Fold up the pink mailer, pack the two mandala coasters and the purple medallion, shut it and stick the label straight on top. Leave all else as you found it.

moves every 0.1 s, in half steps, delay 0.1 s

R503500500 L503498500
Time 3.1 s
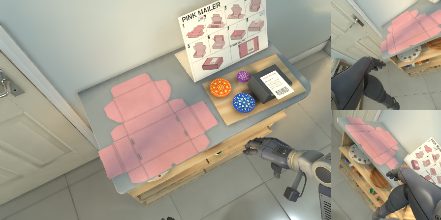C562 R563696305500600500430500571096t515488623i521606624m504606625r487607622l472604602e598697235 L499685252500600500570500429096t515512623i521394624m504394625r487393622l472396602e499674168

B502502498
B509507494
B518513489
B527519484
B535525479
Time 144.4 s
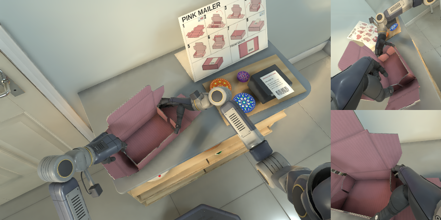C562 R485716354441557443439514578096t521476617i520621614m505623614r488618615l472615594e576703301 L445694312504599514428513432015t516475623i516433624m506457573r490459565l479461558e436696233

L418516422513504496500e507510444
L425514428511502496500e492498439
L445510448509502498500e487492451
R499510496t493515506i500493503 L474506475e493494476
L495502495
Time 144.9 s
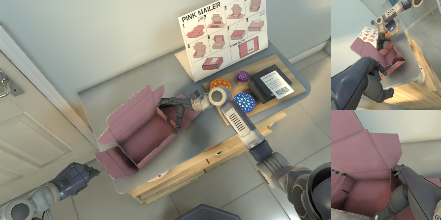C562 R485716354441557443439514578096t521476617i520621614m505623614r488618615l472615594e576703301 L424697293508596526427524436023t515480624i515427625m506457574r490459566l479461559e437698218

hold
hold
Rt493516506
R500500498500500500500m499498501
hold
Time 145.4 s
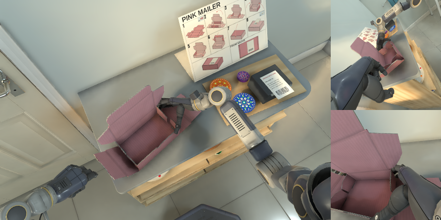C562 R485716354441557443439514578096t521476616i521621614m505623614r488618615l472615594e576703301 L423698293508596526427523436023t515480624i515427625m506457574r490459566l479461559e436697217

Rt495518506i499492504m500495502r500498501l500498502
hold
R502498498500500500500
Rt495511504i500491504m500493503l500499501
R500504498
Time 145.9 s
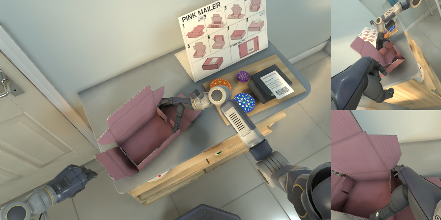C562 R485715354441557443439515578096t521485620i520618616m505621615r488616616l472613596e575703301 L423698293508596526427523436023t515480624i515427625m506457574r490459566l479461559e436697217

hold
hold
hold
R502498498500500500500t495511503
hold
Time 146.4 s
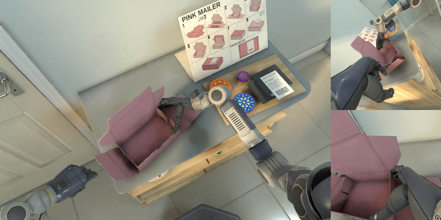C562 R485715354441557443439515578096t521482619i520616617m505619617r488616616l472613596e575703301 L423698293508596526427523436023t515480624i515427625m506457574r490459566l479461559e436697217

Rt497513504i500492504m499494503r500497502l500498502
hold
Rt499509503i500495503m500496502r500499501l500499501 L502498498
Rt500502501i500499500m500500499r500502499l500501499 L504496499
Rt498499499i500502498m500502498r500504498l500503498 L506502501
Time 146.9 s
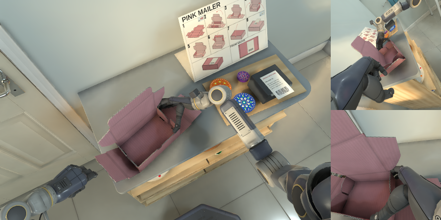C562 R485714354441557442439516578096t519482620i520615618m504618618r488614618l472611598e575703301 L423698293508596526427523436023t515480624i515427625m506457574r490459566l479461559e436697217

Rt499498498i500503497m500503497r500504497l500504497 L505524503
Rt501497498i500504497m500504497r500505496l499506495 L507542504500498498500
Rt500499499r500503497 L507546504
Rm500501500 L507538504
Rt498500500m500498501 L504520501
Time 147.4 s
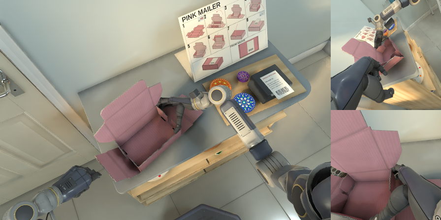C562 R485715353441557443439516578096t520478617i520622613m504623614r488620613l472616593e575703301 L425705294509596526427524436023t515480624i515427625m506457574r490459566l479461559e441700217

Rt498500499i500499500m500498501r500501499
hold
Rt500499499r500501500
Rt501499500i501499500
hold
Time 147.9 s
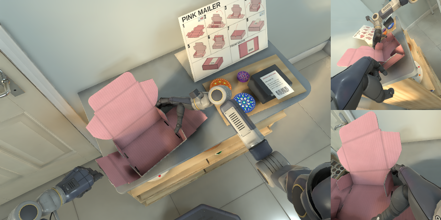C562 R485714354441557443439516578096t518477616i520620613m504621615r488621612l471617593e575703301 L425708294508596526427524436023t515480624i515427625m506457574r490459566l479461559e443701217

R502498498504500501500
R503496496504498501500i500500501
R503496496
R502498498502500500500 L502498500
R502498498
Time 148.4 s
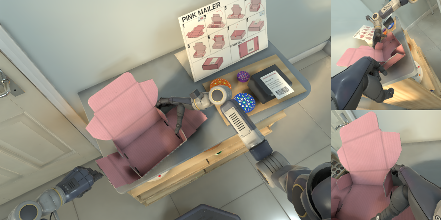C562 R485714353441558443439514578096t519476616i520620614m504621615r488621613l471617593e576703301 L425708294508596526427524436023t515480624i515427625m506457574r490459566l479461559e443701217

Ri501500500
L501484496t500508500i500492500
Ri501501500 L501450496t500516500i500483500
L513426505498500502500t500517500i500483500
L538426522489502504500
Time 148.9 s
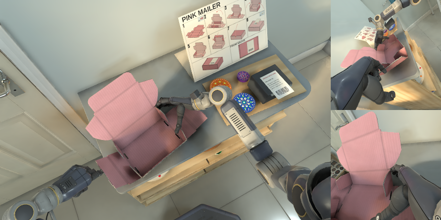C562 R485714353441558444439514578096t519476616i521621614m504621615r488621613l471617593e576703301 L425701294508596526427524435040t515491624i515414626m506457574r490459566l479461559e440700217

Ri500500499 L565446542483502505500
L585472556481500504500e466472546
L594492562479500504500
L595502564476502505500
L593510565483502505500
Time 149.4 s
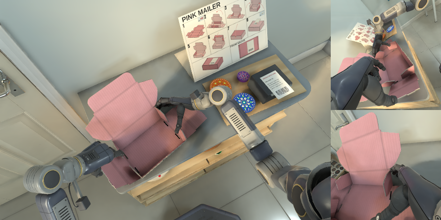C562 R485714353441558444439514578096t519476616i521621613m504621615r488621613l471617593e576703301 L445691307504600508426508434052t515499624i515408625m506457574r490459566l479461559e430692229

Ri500499500 L591520565493500503500
L587530564
L581540563
Ri500500501 L565558554
L540584535500500502500e526520501
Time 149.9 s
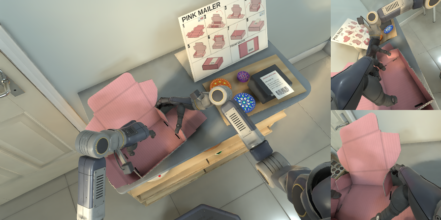C562 R486714353441558444439514578096t519476616i520620613m504621615r488621613l471617593e576703301 L469699325502600502425503434052t515499624i515408625m506457574r490459566l479461559e433690245

L519598516e525524485
L507594507500498502500
L502574502500498502500
L500546498500500502500
L500526498
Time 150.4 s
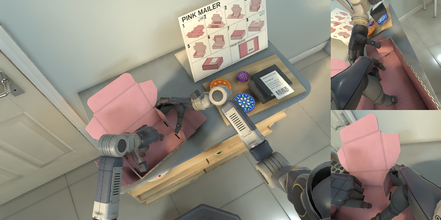C562 R485714353441558444439514578096t519476616i520620614m504621615r488621613l471617593e576703301 L473722329500600500426500433052t515499624i515408625m506457574r490459566l479461559e440696243

L498518498
L499520496
L501522496
Ri503501499 L501526496
Ri504501499 L501532496
